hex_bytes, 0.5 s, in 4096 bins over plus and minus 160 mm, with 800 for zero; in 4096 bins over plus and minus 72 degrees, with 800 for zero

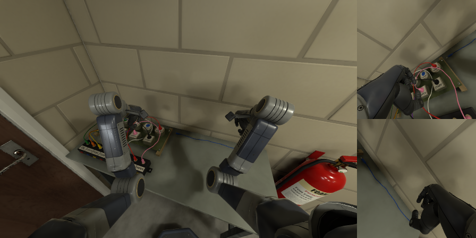R 279 403 384, 14 99 3, 3 -3 100, 10, tips 17 29 106, 18 65 108, 6 44 74, -10 40 66, -21 39 59. L -202 402 417, -13 99 7, -20 4 -98, 10, tips 17 -29 106, 18 -65 108, 6 -43 74, -10 -41 66, -22 -39 60. Base. Camera 625, 0 66 75, 100 0 0

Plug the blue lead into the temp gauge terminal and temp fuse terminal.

7FD7FE800800800800E378008008008008008008008008008008008008008008008038027FE800800800E6580080080080080080080080080080080080080080080071674B68E
